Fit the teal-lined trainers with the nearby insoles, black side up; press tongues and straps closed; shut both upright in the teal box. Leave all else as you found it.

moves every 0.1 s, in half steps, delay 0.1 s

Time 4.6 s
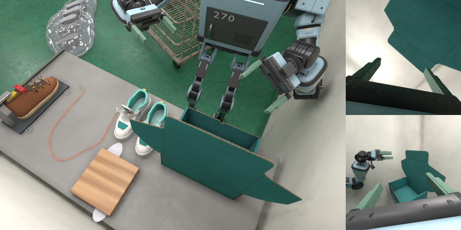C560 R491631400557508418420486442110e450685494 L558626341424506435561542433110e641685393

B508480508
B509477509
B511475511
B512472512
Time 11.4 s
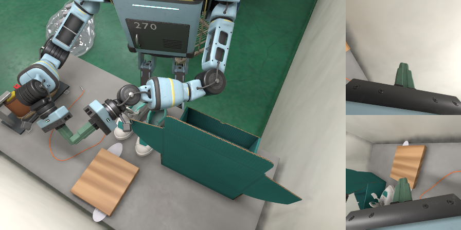C560 R415695330551569449418556494000e375685430 L428662318430515430476403503000e538668383

R495534482517508496500 L493638534560504452500e468452490
R495536482517508496500 L508634545557506446500e463462496
R495536479518508498500 L527620554554508444500e462470500
R493538480520508496500 L547606559551510441500e463478505
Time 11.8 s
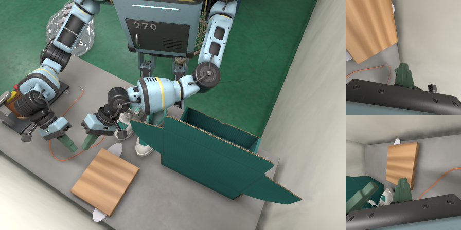C560 R414703326550574455419558506000e378684425 L427692325444566450443426466000e531658381

R495532479517508496500 L565584559547512440500
R495534482518508498500 L578568560544514437500
R498524487513506498500 L560542544530512455500
R497510494506504500500 L526516519515504481500
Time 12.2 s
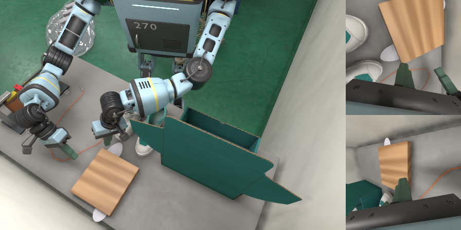C560 R413711322550579463421559519000e383681418 L443710338480596482414474455000e523654382

L504502504504500496500
hold
L500502500
R506520497 L501528499
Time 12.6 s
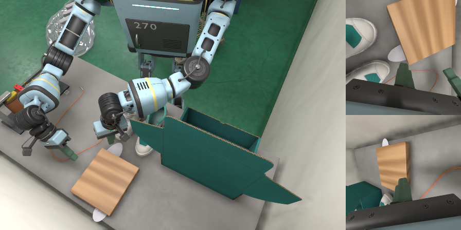C560 R412711322549579464421558520000e383681418 L443710339482597484414477455000e522654382

R510548492 L501562499
R512564492 L500582500
R512564492 L497580500
R513552495 L499566499
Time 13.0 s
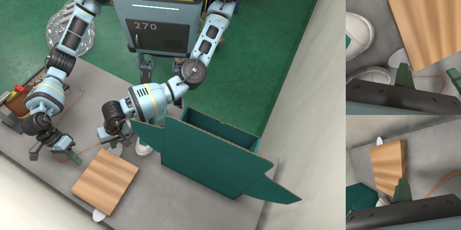C560 R414721320549579464421558520000e386683417 L443723339482597484414477455000e520659385

R510538495 L500548500
R507520495 L501526501
L501514501
hold
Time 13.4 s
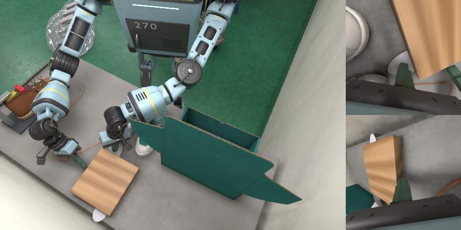C560 R417728320549579464421558520000e389684417 L443730339482597484414476455000e517663388

hold
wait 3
R498498496
hold
hold
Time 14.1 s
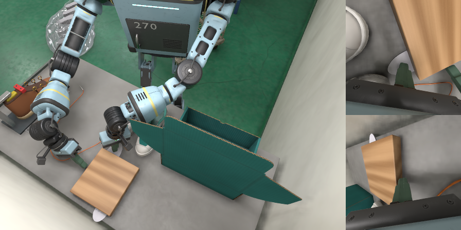C560 R416728320549579464421558520000e389684416 L443730339482597484414476455000e517663388

R511506491
R523510486
R534508480 L503512500
R543506477
